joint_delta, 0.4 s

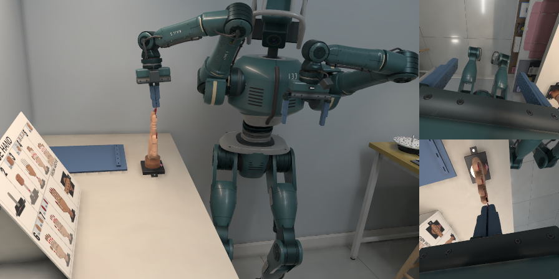R joints 137 -14 86 134 47 80 54, 178 -416 261, 10 13 -99, -22 97 10, 1. L joints 116 25 -88 109 -63 94 -94, 350 45 280, 0 0 -100, 0 -100 0, 110. Torso joints 352. Base. Camera 1390 -327 586, -94 8 -34, 6 100 7

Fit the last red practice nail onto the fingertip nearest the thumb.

R502505518514511477495499 L500500500501500499500500 B500500500
